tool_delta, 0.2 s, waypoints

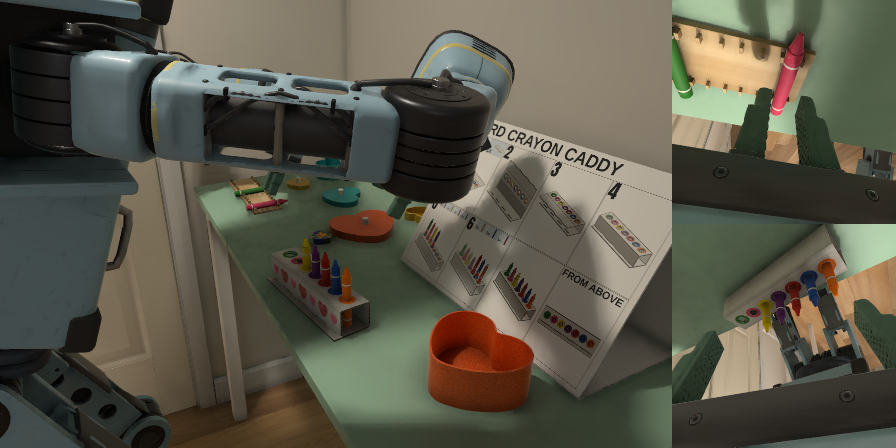R 73 307 772, -47 88 -5, 11 1 -99, 110. L -162 448 1181, -38 91 -19, 42 -1 -91, 22. Base. Camera 500, -1 42 91, 100 2 0

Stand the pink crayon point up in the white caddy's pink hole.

R500500500 L502499503501500499500 B500500500
